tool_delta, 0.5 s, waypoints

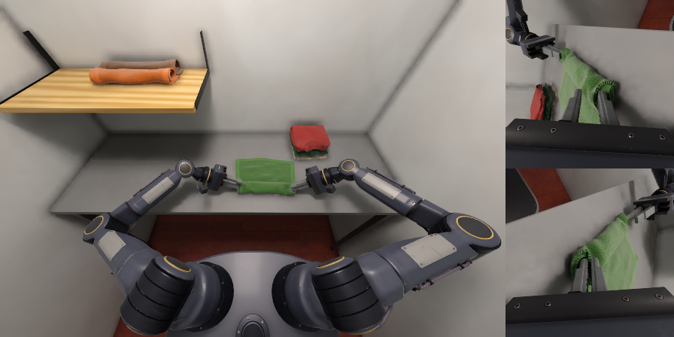R 181 631 387, -83 56 0, -51 -77 38, 5. L -65 621 398, 88 47 0, -46 86 -20, 24. Base. Head 0 52. Camera 1469, 0 79 61, 100 0 0

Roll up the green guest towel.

R500500500500500500495 L499508503494497482489 B500500500 E501499
